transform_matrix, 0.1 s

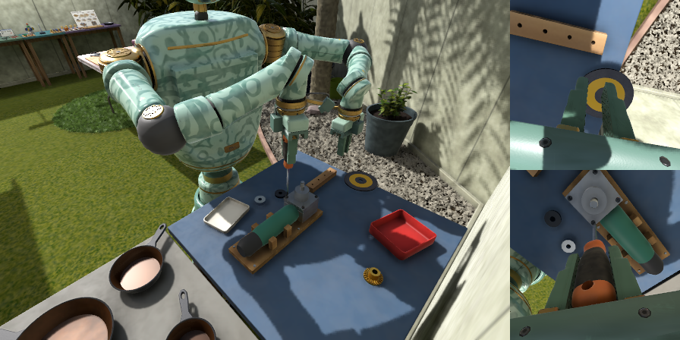R 419 15 219, -1 -2 -100, 92 -39 0, 30. L 394 281 114, 0 -1 -100, -11 99 -1, 17. Base. Camera 839 -375 585, -67 45 -58, 59 81 -5
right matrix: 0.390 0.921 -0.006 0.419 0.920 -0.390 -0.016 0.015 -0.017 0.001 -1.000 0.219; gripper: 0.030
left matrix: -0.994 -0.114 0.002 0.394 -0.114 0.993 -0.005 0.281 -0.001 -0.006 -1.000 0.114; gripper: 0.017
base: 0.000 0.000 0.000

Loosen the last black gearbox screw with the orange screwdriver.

right matrix: 0.760 0.650 -0.013 0.424 0.650 -0.760 -0.012 0.012 -0.018 0.001 -1.000 0.218; gripper: 0.000
left matrix: -0.994 -0.114 0.002 0.394 -0.114 0.994 -0.006 0.281 -0.001 -0.006 -1.000 0.114
